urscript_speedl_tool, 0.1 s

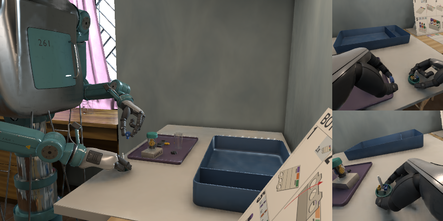R -139 313 778, 41 56 72, 87 -2 -48, 20, tips 15 23 124, 15 70 125, 6 45 63. L -134 233 888, -20 77 -61, -95 -1 30, 8, tips 15 -31 124, 16 -63 125, 6 -45 64. Base. Camera 326, 0 17 99, 100 0 0

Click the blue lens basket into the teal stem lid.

speedl(in_tool([0.000, 0.000, 0.000, 0.00, 0.00, 0.00]), a=5) # right
rq_move(243) # right
set_thumb([0.000, 0.000, 0.000]) # right
set_index([0.000, 0.000, 0.000]) # right
set_middle([0.000, 0.000, 0.000]) # right
speedl(in_tool([0.172, -0.054, 0.138, 0.02, -0.11, -0.10]), a=5) # left
rq_move(255) # left
set_thumb([-0.001, -0.009, -0.009]) # left
set_index([0.000, 0.000, 0.000]) # left
set_middle([0.000, -0.009, -0.014]) # left
set_base([0.000, 0.000, 0.00])
